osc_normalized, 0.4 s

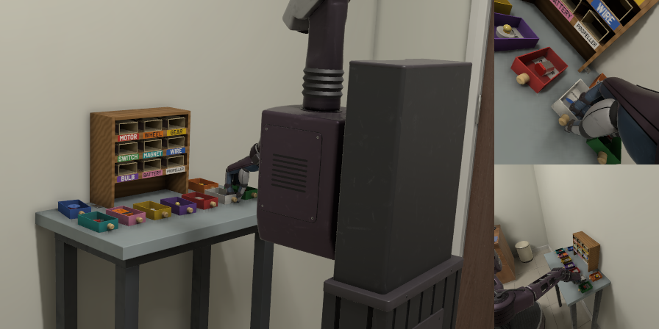R 505 -354 864, 9 1 -100, 99 7 9, 0, tips 13 33 105, 20 46 105, 5 44 106, -9 34 55, -18 33 50. Base. Camera -572 975 1297, 61 -77 -20, -78 -63 5

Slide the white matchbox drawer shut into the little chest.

[0.025, 0.077, 0.271, 0.001, -0.065, -0.056, 0.99, 0.006, 0.072, -0.034, -0.004, -0.031, -0.015, -0.005, -0.032, -0.023, 0.000, 0.000, -0.019, 0.001, -0.001, -0.008, 0.000, 0.000, 0.000]
